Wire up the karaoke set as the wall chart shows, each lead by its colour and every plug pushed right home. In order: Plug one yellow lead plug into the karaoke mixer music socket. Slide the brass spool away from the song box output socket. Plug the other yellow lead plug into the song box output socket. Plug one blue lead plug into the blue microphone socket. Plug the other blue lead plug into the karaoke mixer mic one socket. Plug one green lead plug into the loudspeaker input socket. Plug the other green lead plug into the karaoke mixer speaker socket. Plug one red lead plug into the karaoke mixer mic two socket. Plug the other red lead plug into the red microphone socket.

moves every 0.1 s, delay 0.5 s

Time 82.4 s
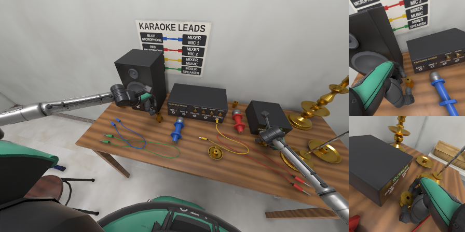C548 R624643332501594534600500495022t516521607i517572607m506544563r490541557l478541552e605586232 L477609357539592498494500400017t517475606i517431608m506457574r490460566l479461559e390547283 E514545

R481496499
R480500498
R482501498
R488504499
R494506500e499500502
hold
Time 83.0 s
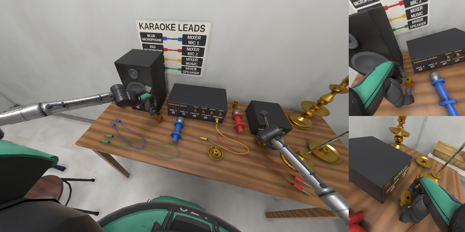C548 R621641332501594534600500495023t517521607i517572608m506545563r490543556l478542551e605587232 L477609357539592498494500400017t517475606i517431608m506457574r490460566l479461559e390547283 E514545

R501501500t500506498i501494498
Rt500502500i500498500
Rt500499500i500501500
Rt500498500i500501500
Rt500498500i500501500
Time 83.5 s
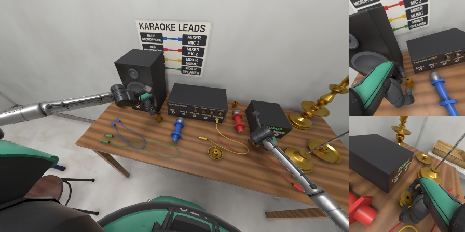C548 R613643331501594534600500495023t517521607i517572608m506545563r490543556l478542551e603589232 L477609357539592498494500400017t517475606i517431608m506457574r490460566l479461559e390547283 E514545

Rt500497500i500502500
Rt498494502i499506501m500500502r500499501l500499501
Rt498492506i498509506m500499506r500499502l500500503
Rt499494506i499507506m500498507r500498506l500499504
Rt500497504m500499507r500499504l501498506
Rm500500505r500499507
Rm500501504l501500502
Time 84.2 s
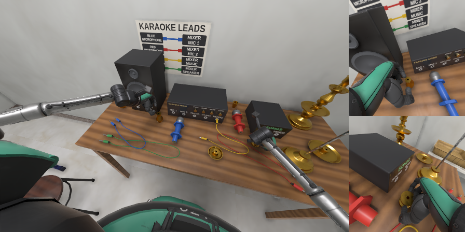C548 R614643331501594534600500495028t516517607i516575608m506545563r490543556l478542551e603588232 L477609357539592498494500400017t517475606i517431608m506457574r490460566l479461559e390547283 E514545

Rr500499503l501500502
Rr500500501
Rm500500501r500500501
hold
R500498500
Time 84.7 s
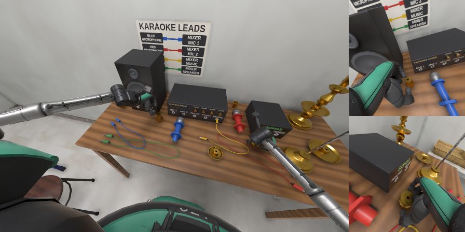C548 R614643331501594534600500495038t515510613i515583614m506543573r490541564l478540558e603588232 L477609357539592498494500400017t517475606i517431608m506457574r490460566l479461559e390547283 E514545

R500490500
R500481500
R500477500
R500480500
R500488500
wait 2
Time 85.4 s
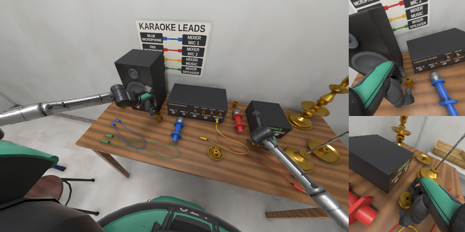C548 R614641331501594534600500495038t515511613i515583614m506544574r490540566l479540559e603588232 L477609357539592498494500400017t517475606i517431608m506457574r490460566l479461559e390547283 E514545

hold
R492499499500497500500t501506493i501494493 L498506492500504499500
R482497499501493500500t501511493i501489493 L495513482500508498500
R470495498502489501500t501511494i501489495 L492520472499512497500
R462494497502486501500t501505499i500500499e503499492 L491523467499514496500
R456494497502484501500t500502499i500499499m500500499r500500499l500500499 L491523470499514495500
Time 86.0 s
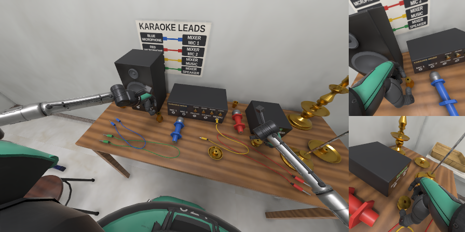C548 R614634331501594534600500495038t515511613i515583614m506544574r490540566l479540559e605587232 L477609357539592498494500400017t517475606i517431608m506457574r490460566l479461559e390547283 E514545

R455494498502482502500t500498500i500497500m500499500r501500500l500499500 L493519476499511496500
R454494499502482502500t500501500m500499500r501500500 L497510487499506498500
R454493499503482502500t500502500m500500501r500500501 L499503495
R453493499503482502500t500502500m500501500r499500500e500501498 L500500499500501500500
R453493498502482502500t501504499i501496499m500500498r499500498l500501499
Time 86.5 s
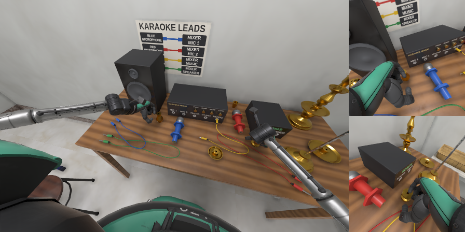C548 R603632331496593536600501509021t516522606i517572608m506544574r490540566l479540559e605587229 L475616347542591491479500402017t517475606i517431608m506457574r490460566l479461559e386545278 E514545

R454493498502482502500t500499500i500499500m500500499r499500500l500501500
R453493498503482502500t500502499i500497499r500500499
R454493498503482502500t500500501i499502501m500500501r500500501e497502504
R453493499503482502500e496502507
R454493499502482502500i500502501e495502508
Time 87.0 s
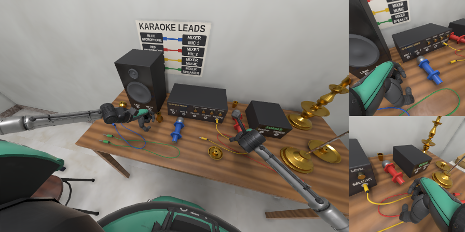C548 R578629330482591537592502540019t516523606i517570608m506543574r490540566l479539559e605588227 L473621341544589486469500405017t517475606i517431608m506457574r490460566l479461559e385544275 E514545

R454493499502482502500e493503509
R455493499502482502500
R457493499503483502500
R465495499502486502500
R474496500502490501500
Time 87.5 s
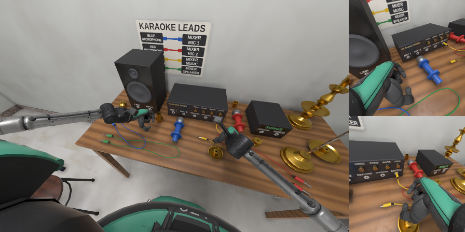C548 R551625329468589532573501569017t517525607i517569608m506543574r490540566l478540559e602590230 L473621341544589486469500405017t517475606i517431608m506457574r490460566l479461559e385544275 E514545

R485498500
R494499499500498501500
hold
hold
hold
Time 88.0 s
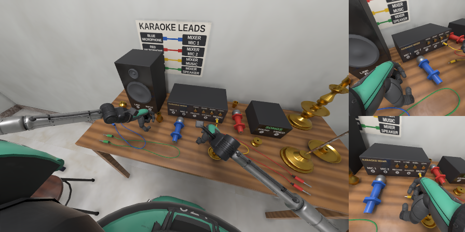C548 R531622328458587525552500585017t517525607i517569608m506543574r490540566l478540559e599591233 L473621341544589486469500405017t517475606i517431608m506457574r490460566l479461559e385544275 E514545

B503493500
B508482500
R503500501 B513469500
B518459500
B522449500
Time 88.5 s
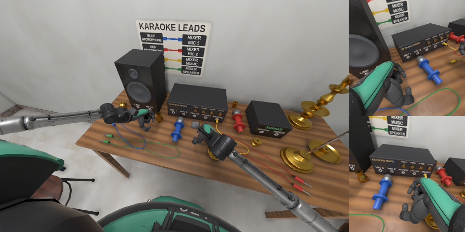C548 R527622328456587524548500588017t517525607i517569608m506543574r490540566l478540559e597592235 L473621341544589486469500405017t517475606i517431608m506457574r490460566l479461559e385544275 E514545

B525443501
B525440501
B525440500
B524443500
B522449500
